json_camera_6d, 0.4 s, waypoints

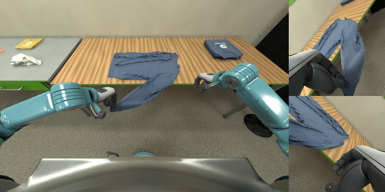R 301 -39 542, 0 57 82, -1 -82 57, 30, tips 15 24 125, 21 69 126, 4 69 126. L -157 40 478, 0 58 82, -34 77 -54, 0, tips 16 -44 122, 19 -57 125, 4 -51 123. Base. Head 0 55. Camera 585, 0 -57 -82
{"right": {"position": [0.301, -0.039, 0.542], "rotation": [-1.000, 0.013, -0.007, -0.015, -0.819, 0.574], "gripper": 0.030, "thumb": [0.015, 0.024, 0.125], "index": [0.021, 0.069, 0.126], "middle": [0.004, 0.069, 0.126]}, "left": {"position": [-0.157, 0.040, 0.478], "rotation": [0.941, 0.276, -0.196, -0.338, 0.768, -0.544], "gripper": 0.000, "thumb": [0.016, -0.044, 0.122], "index": [0.019, -0.057, 0.125], "middle": [0.004, -0.051, 0.123]}, "base": [0.000, 0.000, 0.000], "head": [0.001, 0.961]}

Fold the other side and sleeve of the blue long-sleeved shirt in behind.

{"right": {"position": [0.301, -0.040, 0.544], "rotation": [-1.000, 0.013, -0.006, -0.015, -0.818, 0.575], "gripper": 0.030, "thumb": [0.015, 0.024, 0.124], "index": [0.021, 0.070, 0.125], "middle": [0.004, 0.069, 0.126]}, "left": {"position": [-0.157, 0.039, 0.479], "rotation": [0.943, 0.271, -0.194, -0.333, 0.765, -0.552], "gripper": 0.000, "thumb": [0.019, -0.069, 0.109], "index": [0.020, -0.035, 0.115], "middle": [0.005, -0.044, 0.120]}, "base": [0.002, 0.000, 0.000], "head": [-0.001, 0.961]}
